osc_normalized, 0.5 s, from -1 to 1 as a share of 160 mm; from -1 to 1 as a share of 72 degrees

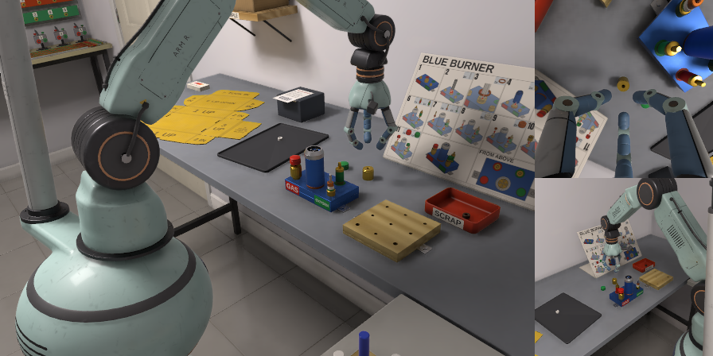R 513 -162 958, -1 0 -100, -6 100 0, 34, tips 0 -29 146, 20 12 146, -20 12 145. Base. Camera -367 -664 1404, 64 61 -46, 65 -75 -9

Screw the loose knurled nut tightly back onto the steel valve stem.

[0.007, 0.003, -0.206, 0.000, 0.000, 0.000, 0.44, 0.000, 0.000, 0.000, 0.000, 0.000, 0.000, 0.000, 0.000, 0.000, 0.000, 0.000, 0.000]
